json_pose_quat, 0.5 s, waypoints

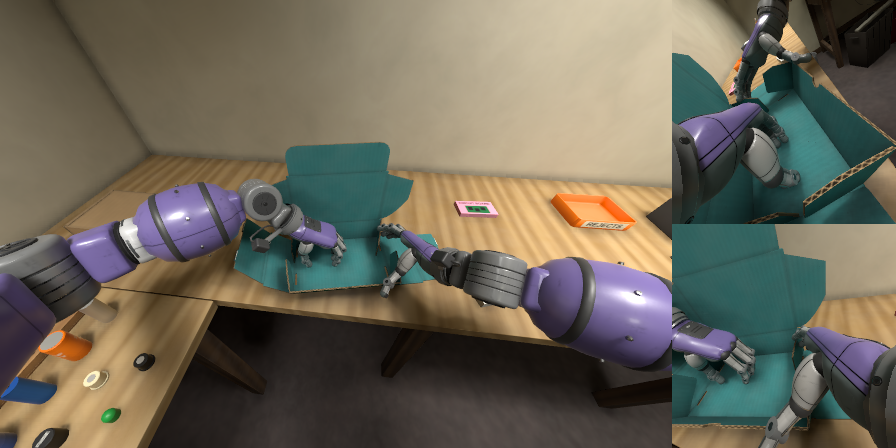R 451 -95 58, 8 70 -71, 99 -11 -1, 96, tips 15 -37 106, 23 132 106, 3 130 109, -12 130 105. L 476 33 17, 0 -1 -100, -11 99 -1, 46, tips 16 -15 124, 21 -76 125, 4 -76 125, -12 -77 121. Base. Head 0 46. Camera 161 0 475, 69 0 -72, 0 -100 0
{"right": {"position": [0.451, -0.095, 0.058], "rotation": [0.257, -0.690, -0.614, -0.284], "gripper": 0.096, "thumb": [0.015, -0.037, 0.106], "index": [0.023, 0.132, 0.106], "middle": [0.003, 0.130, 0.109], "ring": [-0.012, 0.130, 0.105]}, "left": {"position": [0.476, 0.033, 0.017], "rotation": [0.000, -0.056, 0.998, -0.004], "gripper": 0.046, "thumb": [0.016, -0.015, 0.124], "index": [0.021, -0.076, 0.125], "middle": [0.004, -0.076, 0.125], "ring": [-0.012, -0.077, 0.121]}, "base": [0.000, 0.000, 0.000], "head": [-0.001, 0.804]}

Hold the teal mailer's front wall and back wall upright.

{"right": {"position": [0.459, -0.091, 0.056], "rotation": [0.252, -0.700, -0.604, -0.286], "gripper": 0.095, "index": [0.014, 0.124, 0.110], "middle": [0.005, 0.129, 0.110], "ring": [-0.012, 0.131, 0.105]}, "left": {"position": [0.475, 0.034, 0.004], "rotation": [-0.001, -0.056, 0.998, -0.007], "gripper": 0.031, "thumb": [0.016, -0.021, 0.124], "index": [0.021, -0.075, 0.126], "middle": [0.004, -0.075, 0.125]}, "head": [0.015, 0.798]}
